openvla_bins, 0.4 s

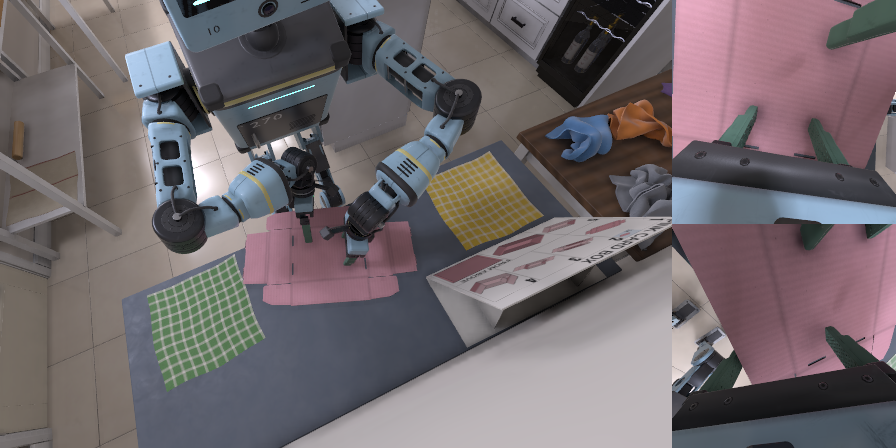R -80 2 917, 7 75 66, 4 66 -75, 110. L 30 69 863, -20 46 87, -6 -89 46, 72. Base. Camera 819, -6 -45 -89

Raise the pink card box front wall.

127 129 122 128 128 128 254 128 128 128 128 128 128 165 128 128 128
